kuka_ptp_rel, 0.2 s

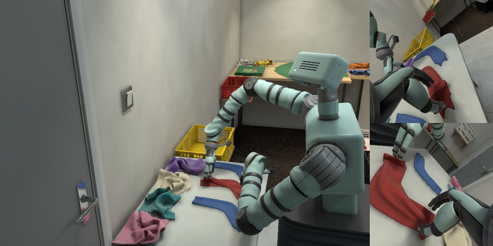R joints 105 51 -144 79 -151 -46 -110, 516 -234 160, 0 0 -100, 3 100 0, 44, tips 13 11 104, 18 68 105, 4 68 105. L joints 49 10 -65 108 50 -92 60, 329 -138 161, 0 0 -100, -55 84 0, 46, tips 13 -10 104, 17 -69 105, 4 -68 105. Torso joints 227. Base. Camera 162 1215 997, 29 -89 -36, -95 -30 -3

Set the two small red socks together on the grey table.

R: PTP_REL {A1 3.09, A2 1.65, A3 -1.31, A4 1.43, A5 -0.50, A6 -1.66, A7 1.83}
L: PTP_REL {A1 1.42, A2 -0.01, A3 1.89, A4 2.26, A5 3.47, A6 -4.10, A7 1.80}
L: GRIP(46.4)
